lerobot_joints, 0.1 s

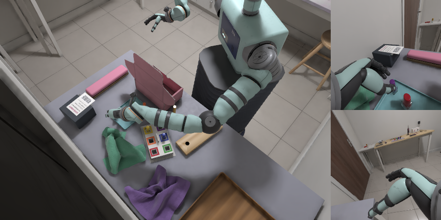R joints -66 131 41 144 43 -98 -117, 413 -333 155, 81 24 -54, 17 -97 -18, 81, tips 13 -10 103, 18 89 104, 3 90 105. L joints 62 40 -47 65 85 -47 48, 680 133 76, -1 -56 -83, -100 2 0, 25, tips 13 -20 105, 18 -58 106, 3 -59 105. Torso joints 219. Base. Camera 607 702 988, -15 -49 -86, -97 25 3
{"right_j1.pos": -66.0, "right_j2.pos": 131.2, "right_j3.pos": 40.6, "right_j4.pos": 144.3, "right_j5.pos": 42.9, "right_j6.pos": -98.3, "right_j7.pos": -117.1, "right_grip.pos": 100, "right_thumb_x.pos": 12.6, "right_thumb_y.pos": -10.3, "right_thumb_z.pos": 103.3, "right_index_x.pos": 17.8, "right_index_y.pos": 89.0, "right_index_z.pos": 104.3, "right_middle_x.pos": 3.4, "right_middle_y.pos": 89.6, "right_middle_z.pos": 105.3, "left_j1.pos": 62.3, "left_j2.pos": 39.8, "left_j3.pos": -46.8, "left_j4.pos": 64.5, "left_j5.pos": 85.1, "left_j6.pos": -46.7, "left_j7.pos": 47.6, "left_grip.pos": 31, "left_thumb_x.pos": 12.5, "left_thumb_y.pos": -20.5, "left_thumb_z.pos": 104.8, "left_index_x.pos": 18.2, "left_index_y.pos": -58.1, "left_index_z.pos": 105.8, "left_middle_x.pos": 3.3, "left_middle_y.pos": -58.6, "left_middle_z.pos": 105.4, "t1.pos": 219.4, "forward.pos": 0.0, "left.pos": 0.0, "turn_left.pos": 0.0}

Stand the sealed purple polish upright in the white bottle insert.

{"right_j1.pos": -66.0, "right_j2.pos": 131.2, "right_j3.pos": 40.6, "right_j4.pos": 144.3, "right_j5.pos": 43.0, "right_j6.pos": -98.3, "right_j7.pos": -117.1, "right_grip.pos": 100, "right_thumb_x.pos": 12.6, "right_thumb_y.pos": -10.3, "right_thumb_z.pos": 103.3, "right_index_x.pos": 17.8, "right_index_y.pos": 89.0, "right_index_z.pos": 104.3, "right_middle_x.pos": 3.4, "right_middle_y.pos": 89.6, "right_middle_z.pos": 105.3, "left_j1.pos": 61.8, "left_j2.pos": 37.9, "left_j3.pos": -47.2, "left_j4.pos": 62.7, "left_j5.pos": 83.8, "left_j6.pos": -44.9, "left_j7.pos": 46.6, "left_grip.pos": 31, "left_thumb_x.pos": 12.7, "left_thumb_y.pos": -20.4, "left_thumb_z.pos": 104.8, "left_index_x.pos": 18.1, "left_index_y.pos": -58.1, "left_index_z.pos": 105.8, "left_middle_x.pos": 3.4, "left_middle_y.pos": -58.6, "left_middle_z.pos": 105.3, "t1.pos": 219.4, "forward.pos": 0.1, "left.pos": 0.0, "turn_left.pos": 0.0}
